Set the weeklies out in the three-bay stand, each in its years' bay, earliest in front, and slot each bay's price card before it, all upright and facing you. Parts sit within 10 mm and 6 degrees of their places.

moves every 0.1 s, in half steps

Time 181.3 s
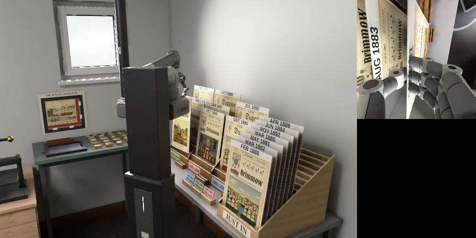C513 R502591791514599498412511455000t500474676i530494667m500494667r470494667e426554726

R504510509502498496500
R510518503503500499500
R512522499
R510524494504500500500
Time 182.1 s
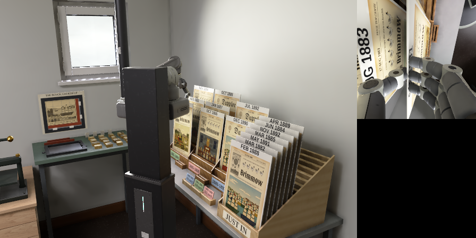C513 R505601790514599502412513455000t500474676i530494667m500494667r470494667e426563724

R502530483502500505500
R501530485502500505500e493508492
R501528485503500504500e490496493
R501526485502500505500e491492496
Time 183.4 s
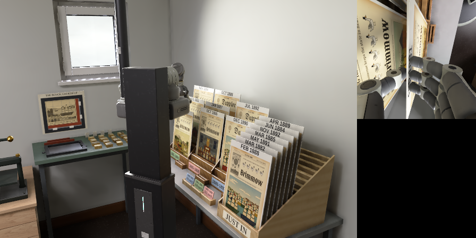C513 R505612784508600504411509455009t500465676i530498671m500497671r470497671e424566722

Rt500488499i500507504
Rt500498500i500501500m500501500r500501500
R500500500t500503501
Rt500505501i500498498
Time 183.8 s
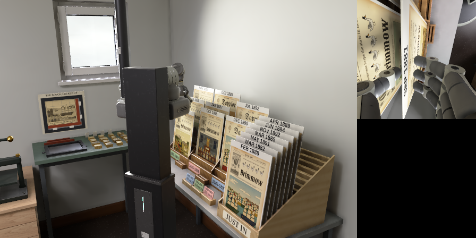C513 R505612784508600504411509455023t500456675i530503673m500503673r470503673e424566722

Rt500505501
hold
hold
hold
R500496500
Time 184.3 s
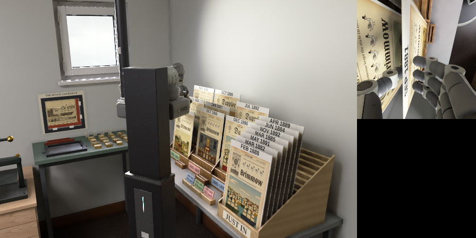C513 R505612784508600504411509455018t500461676i530502672m500502673r470502673e424566722

R504482502
R506466501
R508452493
R513442479
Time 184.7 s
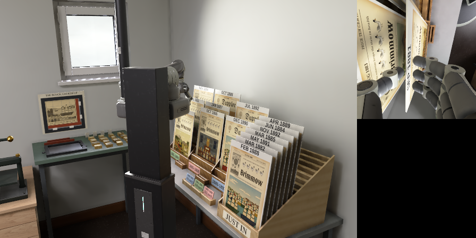C513 R506607784508600504411509455018t500461676i530502672m500502673r470502673e424560723

R527434455
R539434430
R549442411
R554450402499500497500
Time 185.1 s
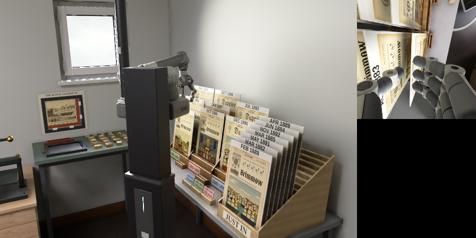C513 R514592770508600505411509455018t500461676i530502672m500502673r470502673e423546724

R556458396
R557466394
R561476392e526456515
R562484390
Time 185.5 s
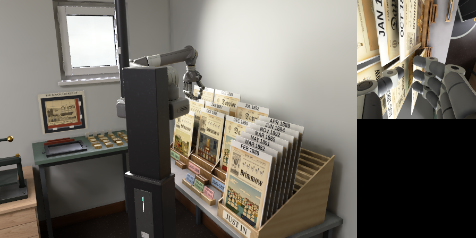C513 R527584747508600505411510455018t500461676i530502672m500502673r470502673e425534726

R562490390
R560494389
R560494389
R562494390
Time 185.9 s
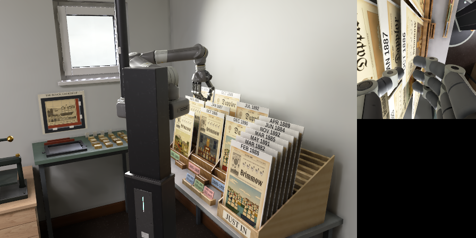C513 R540582722508600505411510455018t500461676i530502672m500502673r470502673e436523731

R563492391
R562490390
R563490388
R563492388
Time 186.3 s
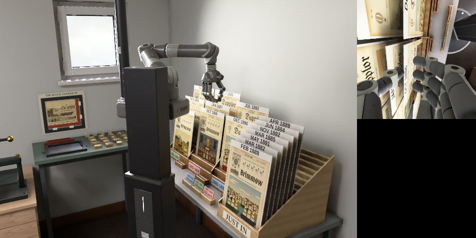C513 R551580701508600505411509455018t500461676i530502672m500502673r470502673e458510736

R563492388
R562494390
R560494389
R561494387
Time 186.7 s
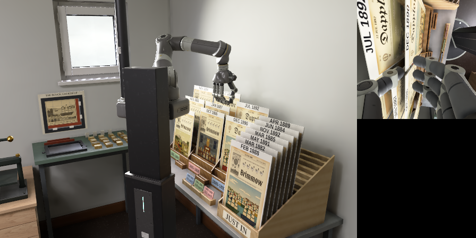C513 R566579674508600505411509455018t500461676i530502672m500502673r470502673e486498734

R563494388
R564492389
R563494388
R561498387
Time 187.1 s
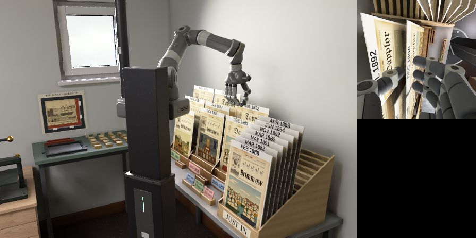C513 R578578653508600505411509455018t500461676i530502672m500502673r470502673e514489722

R561498387
R563500388
R561502387
R561502387498502499500
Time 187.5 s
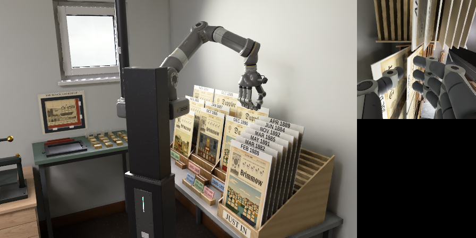C513 R591578628508600505411509455018t500461676i530502672m500502673r470502673e537485704

R561502387
R560504389e580522411
R557506394e572526415
R552508405e558526419
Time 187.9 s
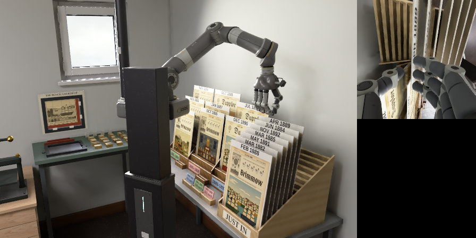C513 R605579601507600505411509455018t500461676i530502672m500502673r470502673e555489683

R540510424498500499500
R527514446
R513524473
R504534493
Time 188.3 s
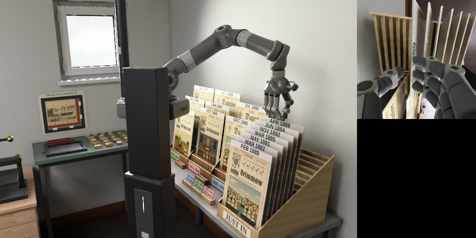C513 R611582589507600505411508455018t500461676i530502672m500502673r470502673e562493672

R500534500
R498526499
R498514499
hold
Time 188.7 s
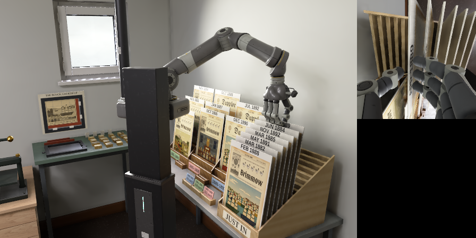C513 R611588589507600504411509455018t500461676i530502672m500502673r470502673e564496672

hold
R500500500t500511500i500492494m500493494r500493494
Rt500521498i500485491m500485491r500485491
Rt500526494i500486491m500486491r500486491
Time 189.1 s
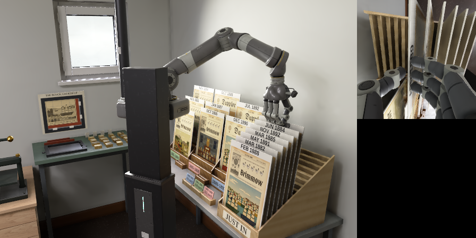C513 R611588589508600504411509455005t500469676i530496668m500497668r470496668e564496672

Rt500525492i500486490m500487490r500487490
Rt500527490i500486490m500486490r500486490
Rt500527489
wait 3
R504480502
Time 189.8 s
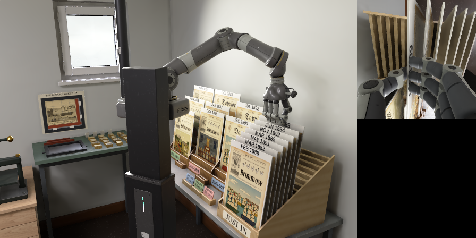C513 R611588589507600504411509455000t500474676i530494667m500494667r470494667e564496672

R507462504
R507446504
R504436504
R507426504
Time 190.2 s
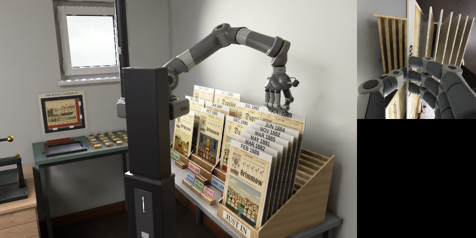C513 R612575590508600504411509455000t500473676i530494667m500494667r470494667e561491673

R508420506
R504418513e479472503
R501420525499500502500
R491426554
